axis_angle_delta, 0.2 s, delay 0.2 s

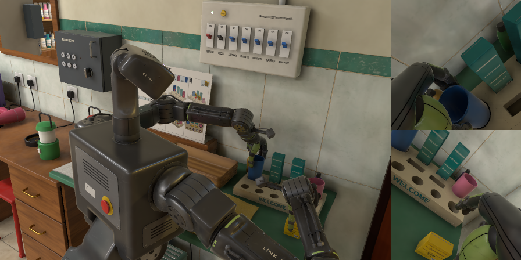R 440 -265 945, 23 7 -97, 93 28 24, 96, tips 15 -12 123, 24 106 124, 6 106 125, -10 40 66, -22 39 60. L 586 -2 962, 0 -1 -100, -99 -11 0, 49, tips 15 -15 124, 24 -79 126, 6 -79 125, -10 -42 56, -22 -42 51. Base. Camera -384 -651 1559, 65 66 -39, 72 -69 4

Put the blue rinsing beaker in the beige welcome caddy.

right position: 0.0 0.0 0.0; thumb: 0.0 0.0 0.0; index: 0.0 0.0 0.1; middle: 0.0 0.0 0.0; little: 0.0 0.0 0.0
left position: 0.0 0.0 -1.1; gripper: 3.4; thumb: 0.1 -1.8 -0.3; index: -0.1 1.0 -0.1; middle: 0.0 0.9 -0.2; ring: 0.0 0.0 0.0; little: 0.0 0.0 0.0
base: 0.0 0.0 0.0
